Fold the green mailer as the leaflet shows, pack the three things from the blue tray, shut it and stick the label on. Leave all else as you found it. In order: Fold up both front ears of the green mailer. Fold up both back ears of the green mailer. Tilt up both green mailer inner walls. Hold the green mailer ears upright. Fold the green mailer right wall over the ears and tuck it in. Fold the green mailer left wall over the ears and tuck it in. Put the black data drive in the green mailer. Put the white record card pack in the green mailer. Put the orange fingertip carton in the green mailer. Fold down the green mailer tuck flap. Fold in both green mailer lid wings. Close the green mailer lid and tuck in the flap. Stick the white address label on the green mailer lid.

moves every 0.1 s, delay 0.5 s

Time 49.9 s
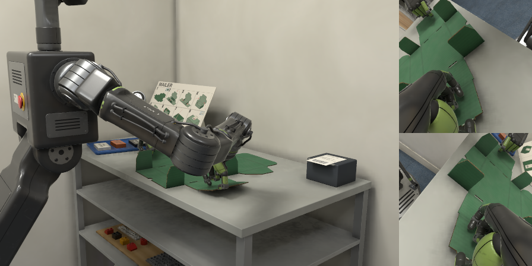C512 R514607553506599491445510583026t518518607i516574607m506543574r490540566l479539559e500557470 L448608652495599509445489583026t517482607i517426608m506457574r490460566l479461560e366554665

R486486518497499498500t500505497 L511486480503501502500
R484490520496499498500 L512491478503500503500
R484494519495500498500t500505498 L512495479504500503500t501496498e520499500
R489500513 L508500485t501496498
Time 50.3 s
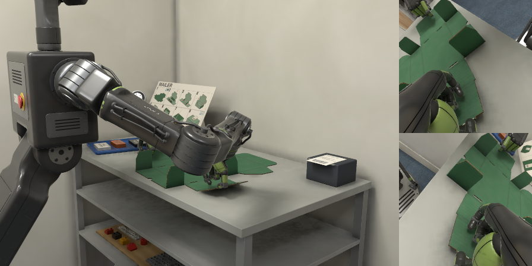C512 R514606554507599491445511583025t518518607i516574607m506543574r490540566l479539559e500556470 L449607652494599509445489583026t519482607i517426608m506457574r490460566l479461560e366553665

R495505504t501502499 L502505494499500501500
R503508492504499504500t501500500 L493508506494500498500t501499499
R509508483509499507500t501498501 L488508515490501495500t501501500
R510500482512500508500 L487500515488501492500t501502501
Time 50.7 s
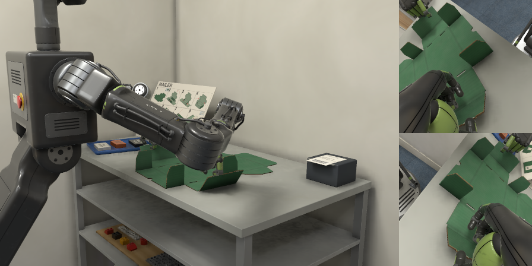C512 R510599559511598486445518582024t519520605i516574607m506543574r490540566l479539559e503555477 L453599646491598515445482582025t519481606i517426608m506457574r490460566l479461560e372552666

R506488488512500508500t501498501 L492487509487500491500t501502501
R499477503511500507500t499498501 L503477497489500492500t499502502
R493475520509500505500t498498501 L516475486492500494500t498502502
R499479532t497499501e511499525 L529479487497500496500t497501501
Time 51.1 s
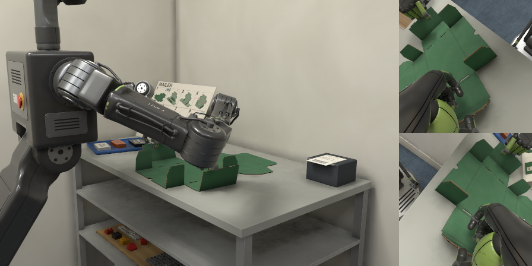C512 R509598561511598486445518582021t519523604i516574607m506543574r490540566l479539559e504555479 L454599645491598515445482582021t519477604i517426608m506457574r490460566l479461560e374551666

R510484538501501499500e514498537 L538484494
R515486540500500497500 L543486498502500500500
R515486540499500497500 L543486499504500500500
R515486539499500496500 L542487498504500499500
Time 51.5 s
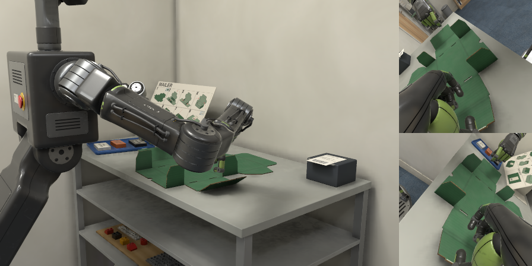C512 R511594558499600502444497583023t520520605i516574607m506543574r490540566l479539559e501555470 L452595648502600498445503583023t520479605i517426608m506457574r490460566l479461560e366551666

R514486539499500496500 L542486499504499499500
R514487539499500496500 L543486499504499499500
R514488537500500496500 L540487499504500499500e541485488
R509492523 L524492499
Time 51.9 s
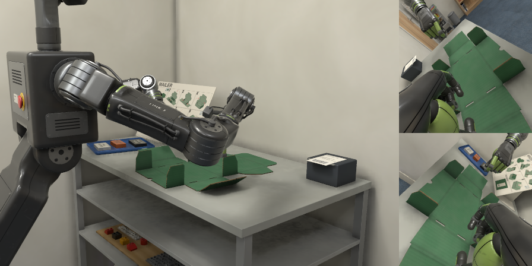C512 R514586574499600506444494583024t517519606i516574607m506543574r490540566l479539559e506555485 L468587644505600496445506583024t517480606i517426608m506457574r490460566l479461560e381552665

L507496499
R498498498500501499500
hold
R499499499
